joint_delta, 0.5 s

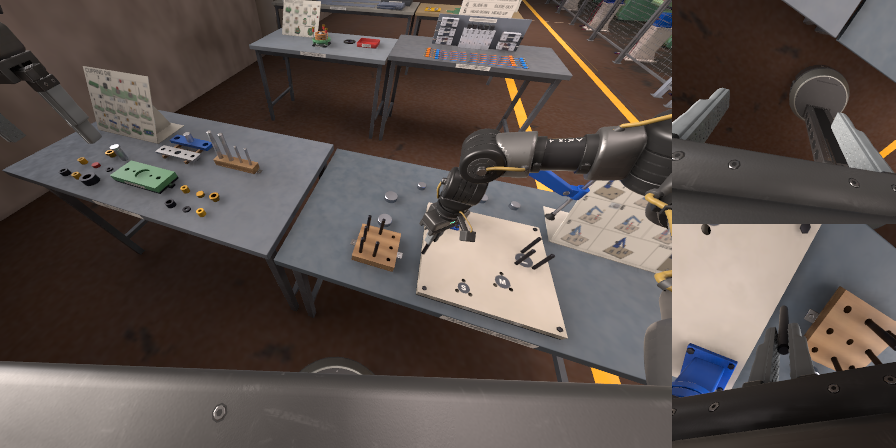R joints 97 36 -115 105 -68 0 134, 502 -269 122, 0 0 -100, -42 91 0, 11. L joints -12 144 21 104 -73 51 129, 420 435 491, 0 0 -100, 0 -100 0, 110. Torso joints 809. Base. Head 2 52. Camera 125 3 671, 61 2 -79, 3 -100 0

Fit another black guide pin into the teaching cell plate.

R535686455553502485366489 L500499500501501498501500 T501 B500500500
